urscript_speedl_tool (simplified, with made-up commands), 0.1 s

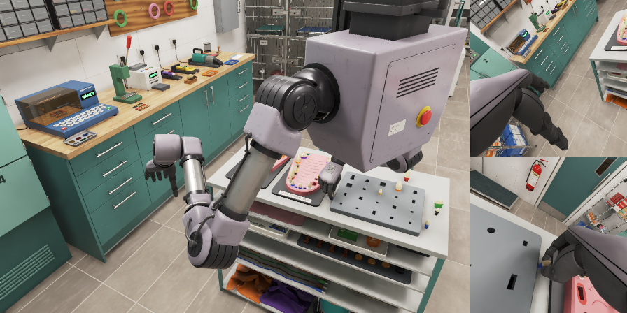R 370 890 1115, 0 100 0, -71 1 -70, 1, tips 14 35 124, 21 58 125, 5 44 73, -11 40 65, -27 38 59. L -255 625 869, 0 100 0, 52 0 -85, 96, tips 15 12 123, 26 -105 124, 5 -106 125, -16 -106 122, -40 -102 103. Base. Camera 922, -3 52 85, 100 5 0

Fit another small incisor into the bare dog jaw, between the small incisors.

right: speedl(in_tool([-0.001, 0.001, -0.105, 0.00, 0.00, 0.00]), a=5)
right: rq_move(255)
right: set_thumb([0.000, 0.000, 0.000])
right: set_index([0.000, 0.000, 0.000])
right: set_middle([0.000, 0.001, -0.012])
right: set_ring([0.000, 0.000, -0.012])
right: set_little([0.000, 0.000, 0.000])
left: speedl(in_tool([0.000, 0.000, 0.000, 0.00, 0.00, 0.00]), a=5)
left: rq_move(0)
left: set_thumb([0.000, 0.000, 0.000])
left: set_index([0.000, 0.000, 0.000])
left: set_middle([0.000, 0.000, 0.000])
left: set_ring([0.000, 0.000, 0.000])
left: set_little([0.000, 0.000, 0.000])
set_base([0.000, 0.000, 0.00])
